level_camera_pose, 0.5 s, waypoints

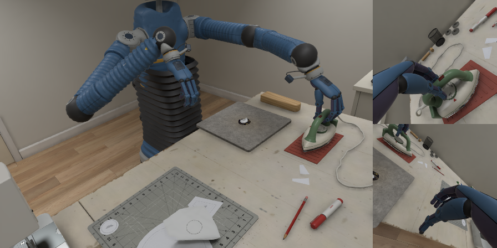R -47 434 928, -4 100 6, 51 7 -86, 60, tips 15 4 143, 23 79 142, 6 79 142, -11 80 137. L 443 526 858, 0 100 0, -67 0 74, 17, tips 15 -25 146, 23 -58 142, 6 -56 143, -11 -61 138. Camera 628, -5 51 86, 99 10 0
R488608482496600506551507414060t500500500i500500500m500500500r500500500 L611632465500600500433500574017t500500500i500500500m500500500r500500500

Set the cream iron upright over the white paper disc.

R488608482497600505551506414060 L611619465500600500433500574002t500480498i498517493m499511494r500506498
